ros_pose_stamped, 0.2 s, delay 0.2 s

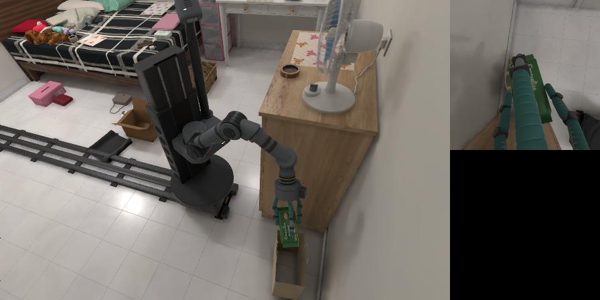R 711 -45 631, 40 -34 -85, -29 -93 23, 89. Base. Camera 910 -489 1632, -52 41 -75, 69 72 -9
pose: {position: {x: 0.7107, y: -0.0448, z: 0.6307}, orientation: {x: 0.955, y: -0.115, z: 0.230, w: 0.151}}
gripper: {position: 0.0885}
base: {forward: 0.0000, left: 0.0000, turn_left: 0.000}

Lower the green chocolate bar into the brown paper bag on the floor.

pose: {position: {x: 0.7533, y: -0.0507, z: 0.5861}, orientation: {x: 0.949, y: -0.225, z: 0.182, w: 0.127}}
gripper: {position: 0.0749}
